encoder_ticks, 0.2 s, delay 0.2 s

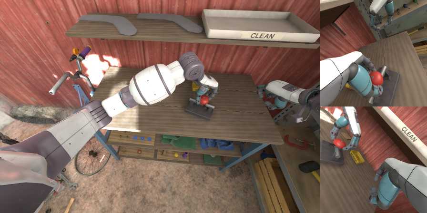R joints 68 71 -56 113 53 -37 8, 725 -333 958, 35 -6 -94, 76 60 25, 9, tips 24 37 133, 26 79 136, 8 54 92. L joints 68 23 -51 103 45 -76 8, 704 -63 906, 0 1 -100, -66 75 0, 49, tips 31 -23 153, 33 -94 155, 7 -91 154. Torso joints 483. Base. Camera 187 22 1438, 58 18 -79, 29 -96 0
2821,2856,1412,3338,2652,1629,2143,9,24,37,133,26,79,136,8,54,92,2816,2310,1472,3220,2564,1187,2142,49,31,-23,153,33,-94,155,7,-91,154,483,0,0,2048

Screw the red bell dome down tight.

2822,2853,1412,3337,2652,1626,2143,9,24,37,133,26,79,136,8,54,93,2812,2308,1468,3231,2519,1173,2207,34,20,-47,148,32,-79,152,9,-79,151,482,0,0,2047
